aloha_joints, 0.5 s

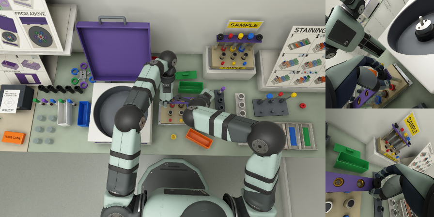R joints 135 -2 51 104 69 -9 41, 502 -80 140, -1 1 -100, 80 -60 -1, 32, tips 13 17 105, 20 61 106, 6 61 105, -8 34 56. L joints 118 -4 18 57 -21 -99 -138, 500 89 140, -1 2 -100, 100 5 -1, 31, tips 12 -17 104, 20 -61 106, 6 -61 105, -8 -34 55. Torso joints 666. Base. Camera 228 81 1036, 25 1 -97, 4 -100 0
[2.067, -0.066, 0.320, 0.989, -0.363, -1.736, -2.412, 0.39, 0.012, -0.017, 0.104, 0.020, -0.061, 0.106, 0.006, -0.061, 0.105, -0.008, -0.034, 0.055, 2.353, -0.029, 0.884, 1.817, 1.199, -0.155, 0.718, 0.39, 0.013, 0.017, 0.105, 0.020, 0.061, 0.106, 0.006, 0.061, 0.105, -0.008, 0.034, 0.056, 0.666, 0.000, 0.000, 0.000]

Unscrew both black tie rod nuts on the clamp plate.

[2.071, -0.063, 0.326, 0.996, -0.356, -1.731, -2.403, 0.28, 0.012, -0.022, 0.104, 0.020, -0.055, 0.106, 0.006, -0.056, 0.105, -0.008, -0.034, 0.055, 2.354, -0.026, 0.881, 1.818, 1.195, -0.152, 0.711, 0.28, 0.013, 0.022, 0.105, 0.020, 0.056, 0.106, 0.006, 0.056, 0.105, -0.008, 0.034, 0.056, 0.666, 0.000, 0.000, 0.000]
